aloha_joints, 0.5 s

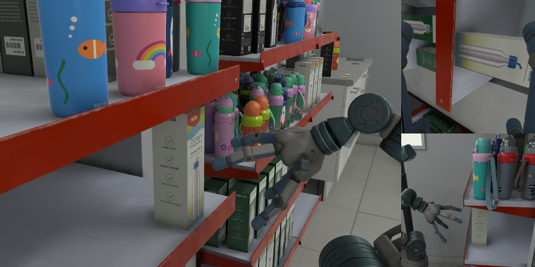R joints -40 -31 -68 129 33 62 26, 350 257 114, 49 65 -59, 81 -9 57, 160, tips 0 -93 157, 93 0 158, 0 94 157, -94 0 157. Torso joints 325. Camera -339 581 442, 91 -30 -29, -31 -95 1
[-0.705, -0.538, -1.183, 2.250, 0.574, 1.088, 0.456, 1.00, 0.000, -0.093, 0.157, 0.093, 0.000, 0.158, 0.000, 0.094, 0.157, -0.094, 0.000, 0.157, 0.325]

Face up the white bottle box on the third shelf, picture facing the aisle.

[-0.680, -0.547, -1.172, 2.221, 0.571, 1.146, 0.440, 1.00, 0.000, -0.093, 0.157, 0.093, 0.000, 0.158, 0.000, 0.094, 0.157, -0.094, 0.000, 0.157, 0.325]
